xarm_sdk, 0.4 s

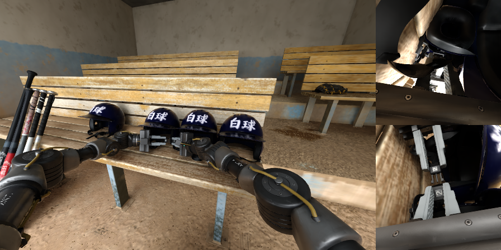R 733 297 53, 46 86 -20, 31 5 95, 18. L 720 354 54, 46 -88 -10, 31 6 95, 22. Head 18 20. Camera 139 29 380, 89 29 -34, 31 -95 0
right.set_servo_cartesian([733.2, 296.7, 52.6, 101.7, -13.9, 149.0])
right.set_gripper_position(139)
left.set_servo_cartesian([719.6, 354.3, 54.1, 95.8, 17.2, 29.3])
left.set_gripper_position(170)
head.move(17.9, 19.9)

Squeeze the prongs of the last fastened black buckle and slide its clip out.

right.set_servo_cartesian([734.6, 296.2, 54.3, 101.7, -13.8, 148.9])
right.set_gripper_position(2)
left.set_servo_cartesian([719.6, 354.0, 54.3, 95.8, 17.1, 29.2])
left.set_gripper_position(0)
